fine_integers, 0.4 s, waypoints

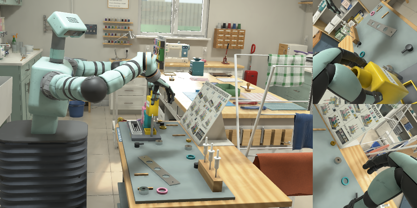R 494 -265 274, 0 0 -100, 94 34 0, 74, tips 12 -4 105, 20 83 105, 5 82 105. L 509 39 224, 0 1 -100, -22 98 1, 45, tips 13 -11 104, 20 -68 105, 5 -68 106. Base. Camera 198 -1735 631, 18 95 -24, 98 -17 5
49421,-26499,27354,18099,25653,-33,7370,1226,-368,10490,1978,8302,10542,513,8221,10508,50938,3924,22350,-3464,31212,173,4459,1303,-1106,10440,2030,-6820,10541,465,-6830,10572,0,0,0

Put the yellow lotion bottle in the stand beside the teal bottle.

49431,-26505,27345,18098,25653,-43,7340,1236,-369,10492,1980,8240,10533,516,8195,10510,50338,3591,16724,-116,31439,206,2977,1466,-3139,10053,1875,-5730,10416,431,-5877,10404,0,-3,0
